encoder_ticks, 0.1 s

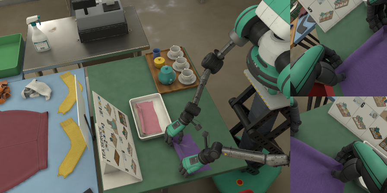R joints 39 8 -63 76 7 -60 59, 513 69 16, 2 11 -99, 99 11 3, 24, tips 15 24 125, 21 64 125, 4 63 125, -13 63 122, -28 65 109. L joints 25 51 -47 97 32 -44 40, 494 229 16, 1 -9 -100, -99 10 -2, 23, tips 15 -25 125, 21 -65 125, 4 -62 125, -12 -60 122, -28 -64 109. Torso joints 342. Base. Camera 760 861 1282, -10 -67 -73, -97 22 -7
2488,2142,1336,2912,2130,1369,2714,24,15,24,125,21,64,125,4,63,125,-13,63,122,-28,65,109,2329,2628,1510,3156,2412,1542,2505,23,15,-25,125,21,-65,125,4,-62,125,-12,-60,122,-28,-64,109,342,0,0,2048

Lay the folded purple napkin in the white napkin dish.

2488,2136,1335,2895,2114,1383,2724,16,15,26,124,21,60,125,4,58,125,-13,58,122,-28,60,109,2329,2622,1510,3144,2403,1556,2504,5,15,-26,125,21,-60,125,4,-57,125,-12,-54,122,-28,-59,109,342,0,0,2048
